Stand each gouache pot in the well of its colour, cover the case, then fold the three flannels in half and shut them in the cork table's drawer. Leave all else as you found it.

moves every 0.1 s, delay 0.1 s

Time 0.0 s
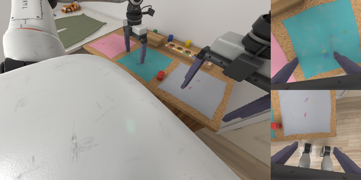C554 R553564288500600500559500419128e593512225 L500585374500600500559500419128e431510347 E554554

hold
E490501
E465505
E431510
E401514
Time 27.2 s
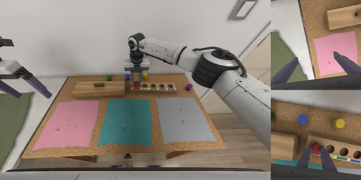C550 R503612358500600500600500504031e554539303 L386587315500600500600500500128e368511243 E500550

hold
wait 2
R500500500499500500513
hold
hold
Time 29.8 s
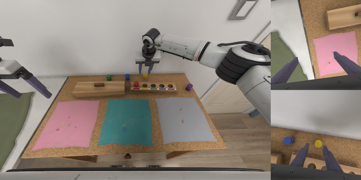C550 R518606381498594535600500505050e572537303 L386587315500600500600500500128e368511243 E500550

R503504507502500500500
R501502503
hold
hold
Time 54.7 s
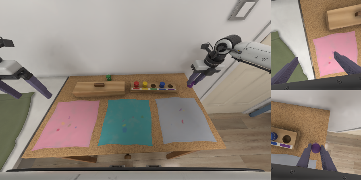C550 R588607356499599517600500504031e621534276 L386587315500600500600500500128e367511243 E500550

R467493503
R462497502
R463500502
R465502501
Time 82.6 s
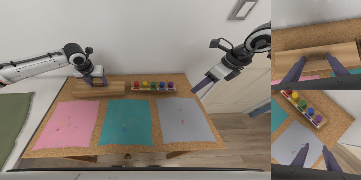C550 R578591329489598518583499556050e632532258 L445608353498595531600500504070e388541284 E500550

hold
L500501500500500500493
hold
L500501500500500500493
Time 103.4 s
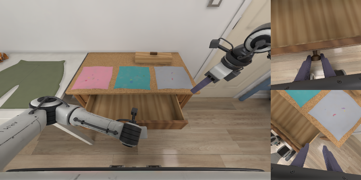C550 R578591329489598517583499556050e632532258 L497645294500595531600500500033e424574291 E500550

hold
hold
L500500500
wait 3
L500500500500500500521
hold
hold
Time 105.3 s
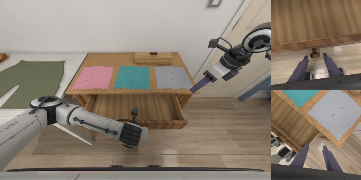C550 R577591330490598517586500551050e631532261 L498641291500596529600500500054e425573292 E500550

R491503505498513499500 L500474499
R490502506498515499500 L499472500498502501500e500486508
R489503505498516500500 L498471503496504501500e497482509
R488503505499515500500 L496470506494507501500
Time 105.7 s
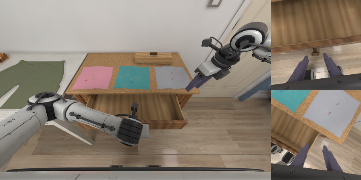C550 R573592332495599516595500532050e627532267 L497629291500596527600500498054e425567295 E500550

R488503504499515500500 L495471507491511501500
R488503504498515500500 L494475509491513501500
R488504504498515500500 L493480511492513501500
R487504504498516500500 L494485512495513501500
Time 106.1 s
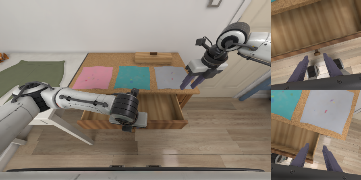C550 R568594334499599514600500509050e622532274 L495617295502599515598501481054e419559297 E500550

R487504504499516500500 L494491512497512500500
R487503503499515501500 L494494512498512500500
R487503503499515501500 L494495512499512501500
R487504503498515500500 L494495512499512501500
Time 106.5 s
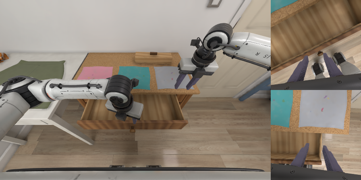C550 R562595336501599512599501485050e618532279 L492613300504599510593500463054e415555297 E500550

R487504503498515500500 L493496512499511501500
R487504503499515501500 L493496513499511501500
R487504503499515501500e490498509 L493496513499512500500
R487504503499515500500 L493496513499512500500
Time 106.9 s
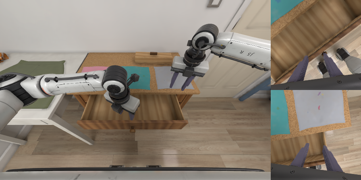C550 R556597337503600509592500462050e612532285 L489611306504600507585500447054e411552296 E500550

R486504503499515500500 L493496513499512501500
R486505502499516501500 L493497514499513501500
R487504502499516501500 L493497514500513501500
R486504502499515501500 L493497514500512501500
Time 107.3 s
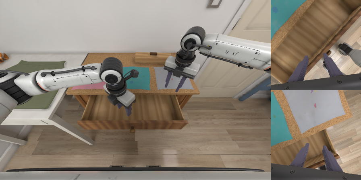C550 R550600338505600506581500441050e606534289 L486610312504600504573500431054e409551296 E500550

R486504503499515501500 L493497515499512501500
R487504503499515501500 L492498515499513501500
R487504502499515501500 L492498515500513501500
R486504502500515501500 L492497516500513501500
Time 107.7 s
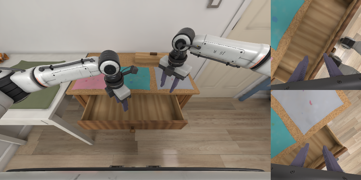C550 R544602340505600503565500424050e601535293 L483609318504600502558500419054e408549296 E500550

R486505502500515501500 L492498516500513501497
R486505502499515501500 L492498516500513501500
R486504502499515501500 L492499516500513502500
R486504503500515502500 L491499517500513502500
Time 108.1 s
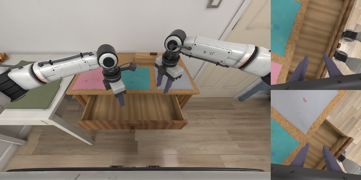C550 R538604340504600501545499411050e596536296 L479608325502600501541500409051e408547296 E500550

R486505502500515502500 L491499517500514501500
R486505502500516501500 L491499518500514501500
R485504502500516501500 L491499518500514502500
R486504502500515501500 L492499518500514502500
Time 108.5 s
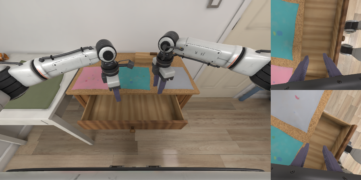C550 R532606341502600500522500403050e591538298 L475608333501600500521500402051e409545297 E500550

R487505502500514502500 L492499517500513501500
R488504502500512502500 L492500515500511501500
R491502502500509501500 L494500512500509501500
R494502501500506500500 L496500508500506501500
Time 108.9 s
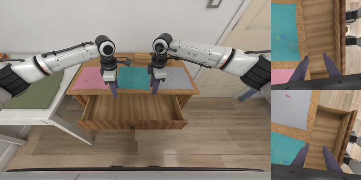C550 R526607342500600500502500400050e587539299 L472608340499600500502500400051e411544298 E500550

R497501500500504500500 L498500505501504500500
R499501500 L499500503501502500500
R500500500
R500500500
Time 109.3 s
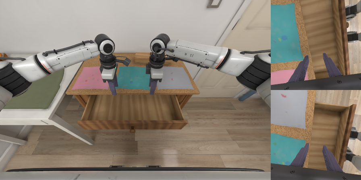C550 R525608343500600500497500400050e586539299 L471607342498600500497500400051e411544298 E500550

hold
hold
B508500500
B522500500
B536500500
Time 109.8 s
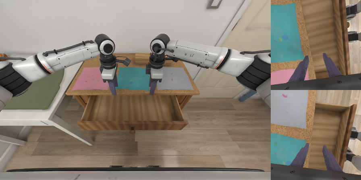C550 R525608343500600500497500400050e586539300 L471607342498600501497501400051e411544299 E500550

B548500500
B555500500
B557500499
B555500499
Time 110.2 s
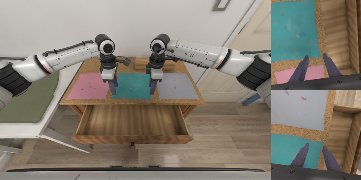C550 R525608342500600500497500400050e586539299 L471608342498600500497500400051e411544298 E500550

B549500500
B538500500
B524500500
B509500500
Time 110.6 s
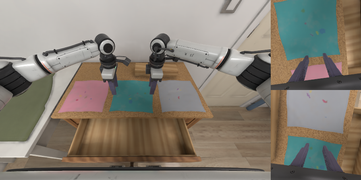C551 R525608342500600499497499400050e586539299 L471608342498600500497500400051e411544297 E500550

hold
hold
hold
hold
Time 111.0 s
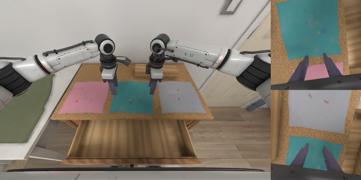C550 R525608342500600500497500400050e586539299 L471607342498600500497500400051e411544298 E500550

L500500500
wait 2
R500502500 L500502501
R499505499 L500505502
R499510499500501500500 L499510503500501499500
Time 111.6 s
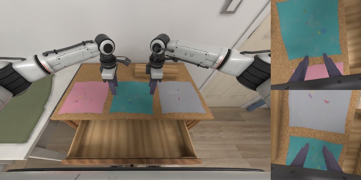C550 R525608342500600500497500400050e586540299 L471608342498600500497500400051e411544298 E500550

R499514499 L499514504
R499518499500501500500 L499518504500500499500
R499520499 L499521503
R499519499 L499520502500501499500
